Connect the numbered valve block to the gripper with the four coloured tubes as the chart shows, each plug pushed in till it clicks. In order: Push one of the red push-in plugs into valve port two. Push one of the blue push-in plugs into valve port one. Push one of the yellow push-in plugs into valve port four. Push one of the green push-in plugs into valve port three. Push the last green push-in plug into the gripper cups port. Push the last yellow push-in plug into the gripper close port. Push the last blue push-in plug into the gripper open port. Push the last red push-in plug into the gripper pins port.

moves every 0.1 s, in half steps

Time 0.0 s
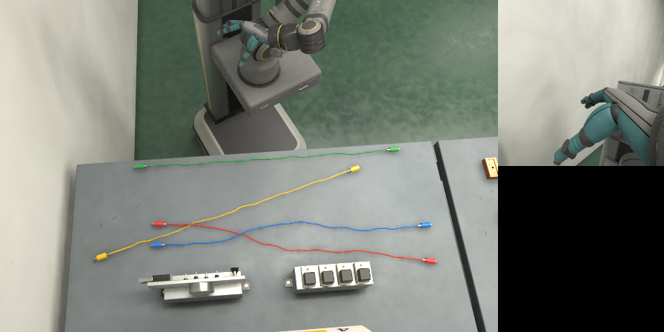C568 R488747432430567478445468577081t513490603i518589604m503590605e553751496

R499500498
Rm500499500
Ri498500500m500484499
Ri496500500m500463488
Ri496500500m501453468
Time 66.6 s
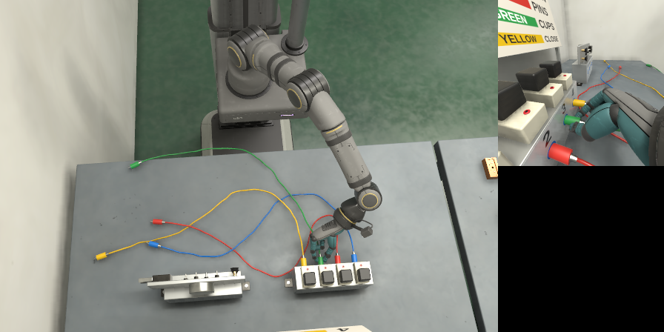C568 R548810307497569428400500505003t513529604i514550605m505538552e536746399

hold
R499498498t507523490i504477489
Rt502508497i501492497
Rt500499500i500501500
Rt500499500i500501500
Rt501498500i500501500
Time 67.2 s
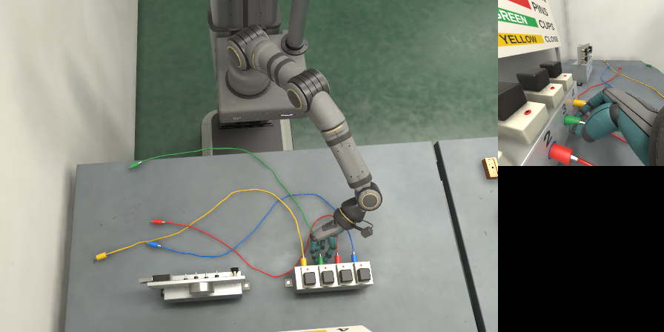C568 R548810306497569428400500505006t512527604i513552606m505538552e536746399

Rt501498500i500501500
Rt501494500i500505500m500500501
Rt500493500i499508499m500499505
Ri499506500m500499504
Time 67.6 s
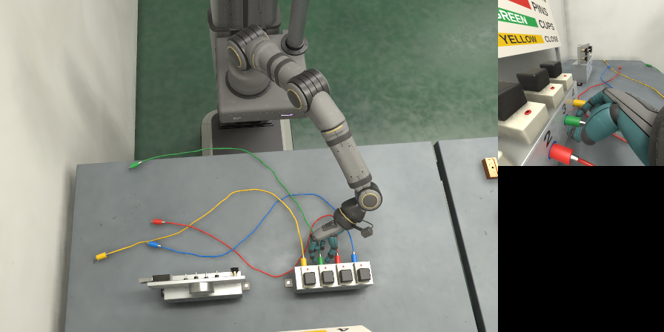C568 R548810306497569428400501505014t513521604i513558605m505537555e536746399

Rm500500505
R498496504m500500505
R496484522t500499501m500501503
R494468543i500499500m500500502
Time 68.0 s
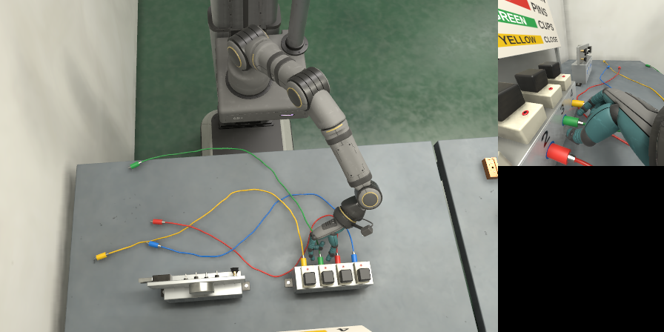C568 R548809308497569428400500505018t512519604i513560606m505538560e536745400

R493450573m500500501e496418550
R488440597501500502500e489402564
R473442610506492508500m500500501e476394576
R451448611513482518500e462396578
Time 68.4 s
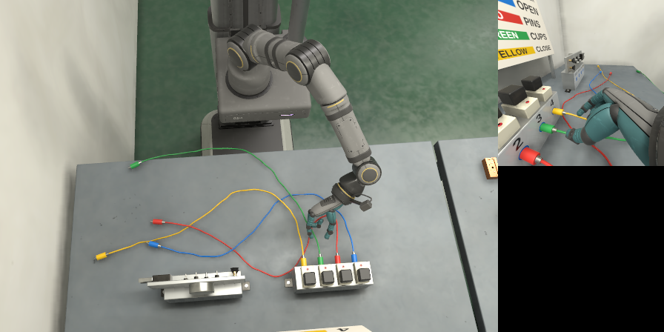C568 R546800323497569428400498502017t512519605i513560606m505537561e534730409

R427466594520472528500
R412482573524462537500m500499501
R403496557527458542500
R400502549530454545500
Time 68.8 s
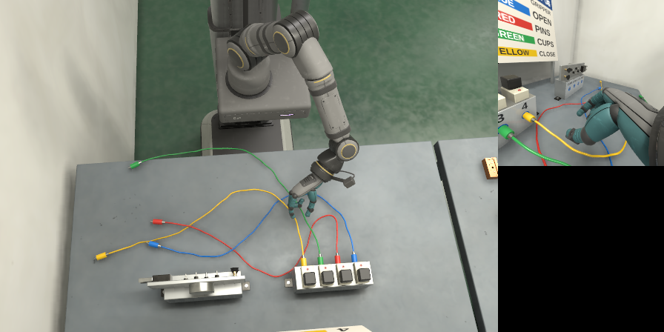C568 R532797335496577437404480481017t512519605i513560606m505536562e526717419

R399502545530454545500
R401504544530454545500
R401504544529454544500
R401504541529454544500
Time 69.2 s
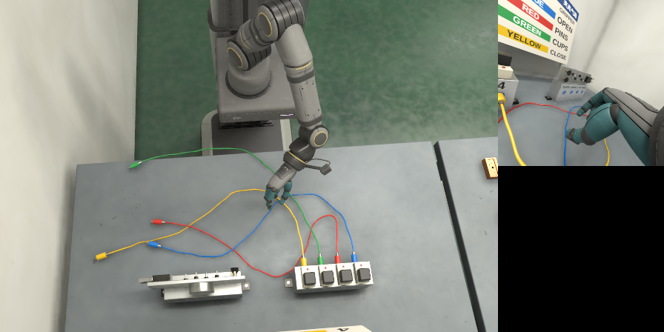C568 R518798341492584447418464456017t512519605i513560606m505536562e517711426

R407504527529454544500
R408506509529454544500
R405506487529454544500
R394506472529454544500
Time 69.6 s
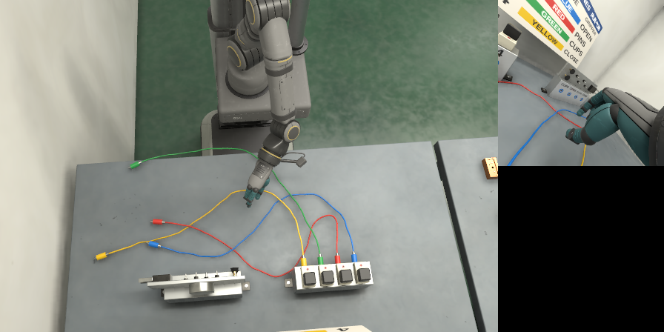C568 R501799344482589458447455428017t512519605i513560606m505536562e510707430

R371506471529454544500
R348506480529452544500
R323506503526454543500
R304506529526456543500
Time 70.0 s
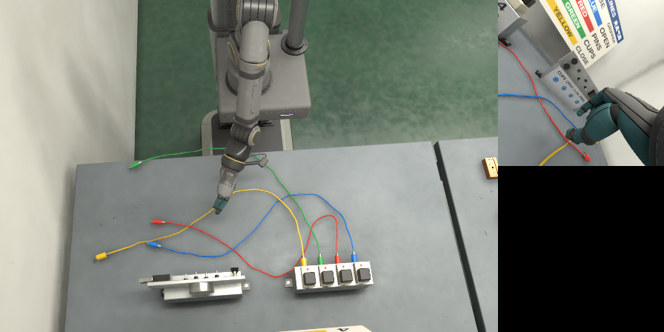C568 R476800341469588465479458412017t512519605i513560606m505536562e504707428

R299508562527456542500
R304510593527456542500
R325512620530454542500
R349512637530454542500
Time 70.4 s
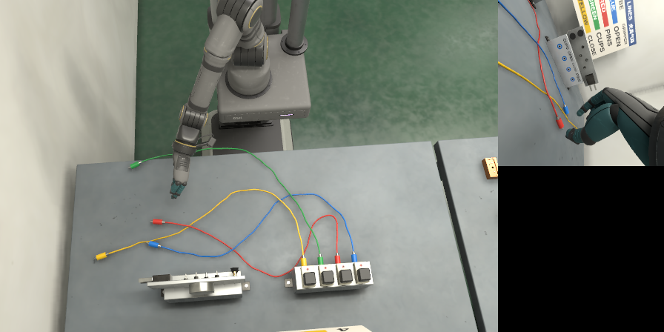C568 R444801355456584469510470405017t512519605i513560606m505536562e494707429

R380512645530454542500
R404512642530454542500
R424516628528454539500
R436524607527458537500
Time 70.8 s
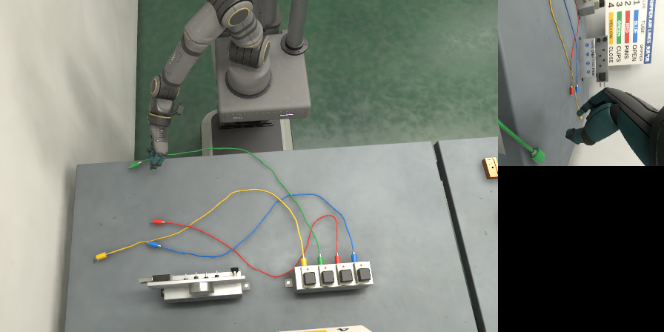C568 R427803377445577468538490408017t512519605i513560606m505536562e488707433

R448538569520470528500
R462550532
R476542507
hold
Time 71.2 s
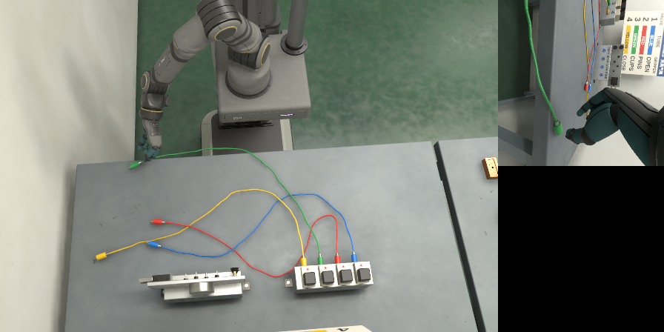C568 R421809384441574468548500412017t512519605i513560606m505536562e482710426

hold
hold
hold
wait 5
R491514491
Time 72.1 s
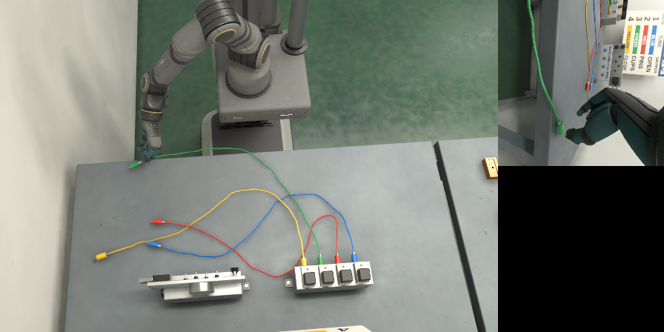C568 R421810383441574468548500412017t512519605i513560606m505536562e481711424

R481528487
R473542483
R470544482502502499500t500504500i500496500
R475540486t500506500i500494500
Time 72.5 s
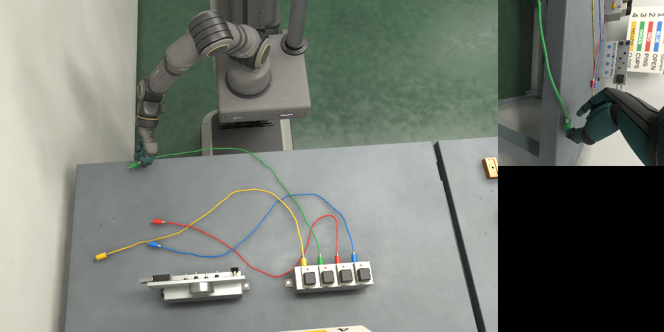C568 R417816381441575468548500412014t512521605i513558606m505536562e477716418

R483532490t500506500i500494500
R488520494t500505500i500494500
R495510496t500505500i500494500
Rt500506500i501493500
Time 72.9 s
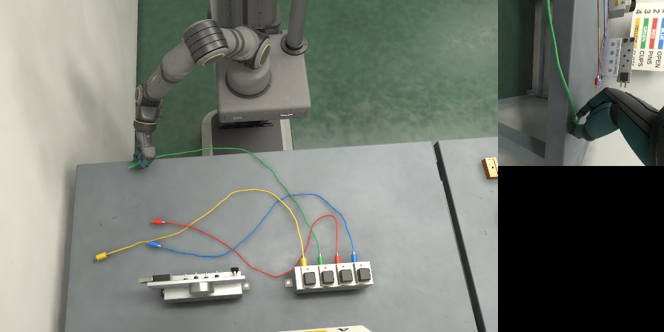C568 R415820380441575469547500412005t512526605i513551606m505536562e474719414

Rt500502499i500497499
Rt501509497i502490496m500500499
R499498498t502516494i503483493m500500497
R500484500t502515495i503485494
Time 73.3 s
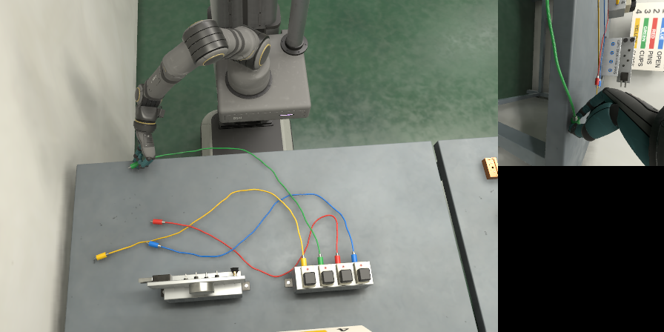C568 R415820380441575469547500412003t512528604i513550605m505536560e474719414

R500466500t501509497i501491497m500500497
R502446499m500500497
R500434497i501491497
R500434497m500500497
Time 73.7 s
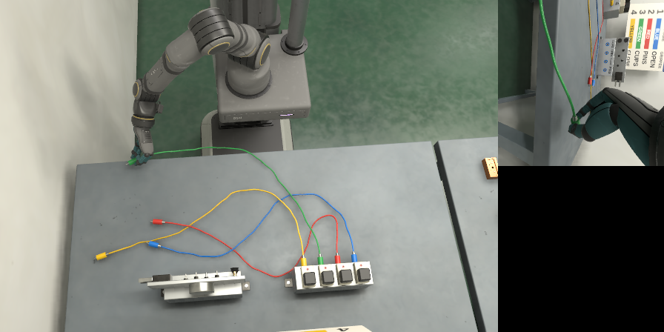C568 R415811380441575469547500412004t512527604i513550605m505537557e478715419

R499442498
R500462500
Rm500500498
hold
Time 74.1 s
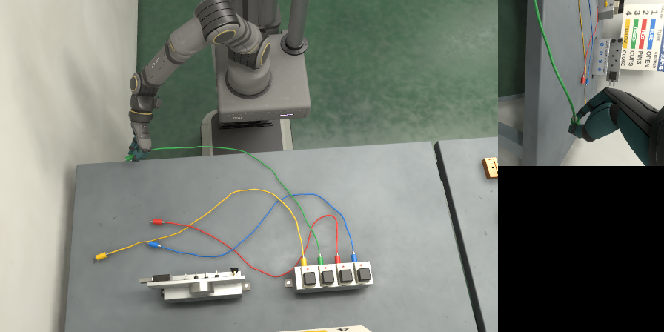C568 R415805380441575469547500412004t512527604i513550605m505537555e481711424

hold
Rm500501499
hold
R514498485500496500500
R538498463500486500500
R567498435500476500500
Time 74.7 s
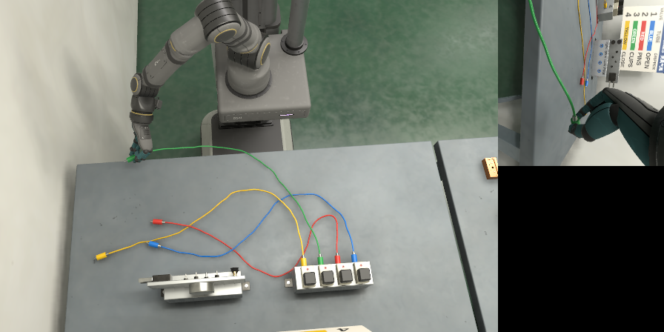C568 R417805378442575467549500413004t512527604i513550605m505538553e482711424

R590496416500468500500
R602496405500464500500
R610494399500462500500
R611496397502462499500
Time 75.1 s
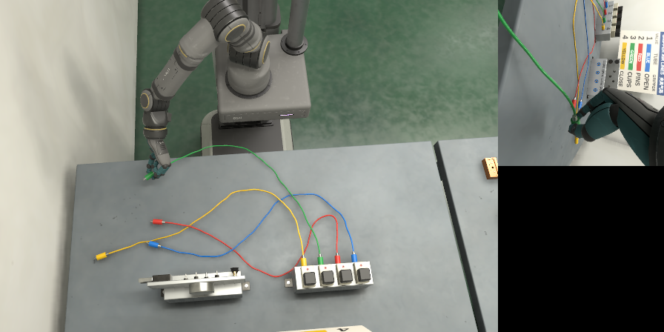C568 R432804364449575457564500423004t512527604i513550605m505538553e486710424

R612496396502462499500e529504475
R612496396502462499500
R612496396500460500500
R609496395500456500500
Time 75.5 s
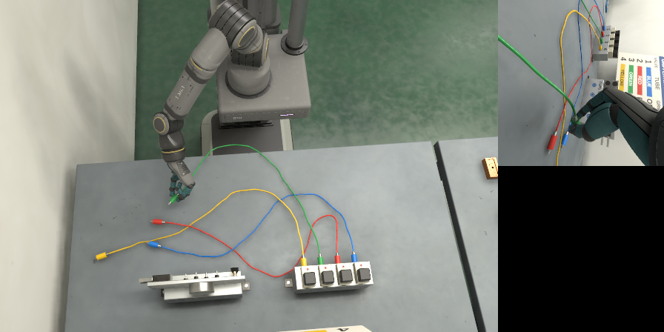C568 R449804349458575450577501437004t512527604i513550605m505538553e490711420

R609496395500448500500
R607498399502442499500t502511497i502490497m500500499
R601500404500436497500
R594502411500434497500
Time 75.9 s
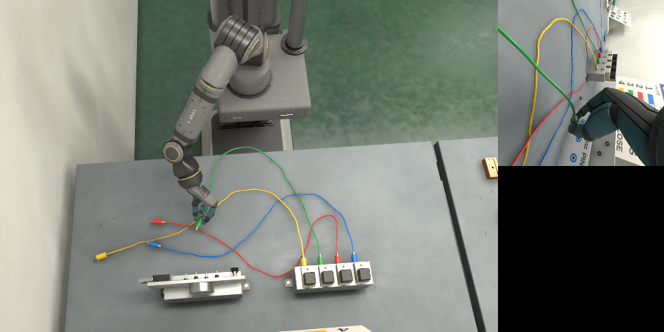C568 R469803330477576439594501465004t513527604i514550606m505538553e493715412

R586504414500432497500t502509498i501491497
R576510417502438499500t501511497i501488496
R561522417502450499500t502514496i502487495
R543530423500466500500t502516494i503485494
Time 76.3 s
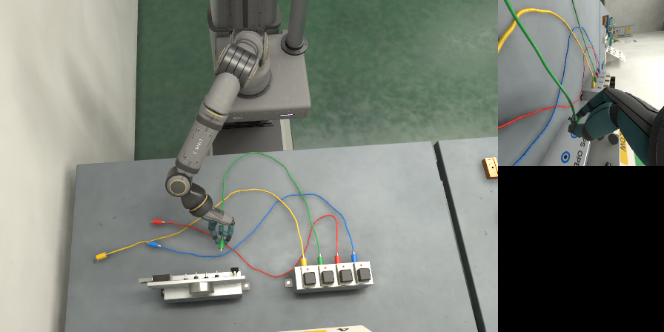C568 R483805316500577436600500500004t513527605i513550606m506538552e492726400

R524534434t502518494i503483493
R511528450t502519493i502481492
R504518470499498498500t502520492i502480491
hold
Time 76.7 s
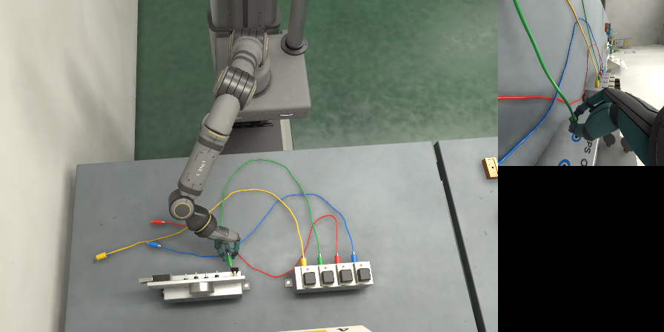C568 R486810307505577436600500508002t511529604i520549606m505538552e491735393

Rt504513495i496486494
Rt507507498i497491496
Rt508508498
Ri500492497
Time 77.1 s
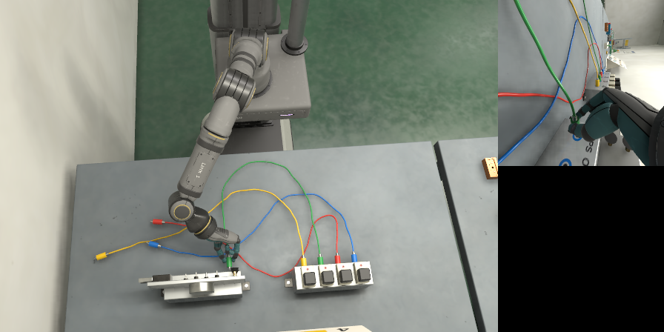C568 R486810306505576436600500508004t514527604i514549605m506538552e491736393

Rt502510497
hold
R498498501t499510497
hold
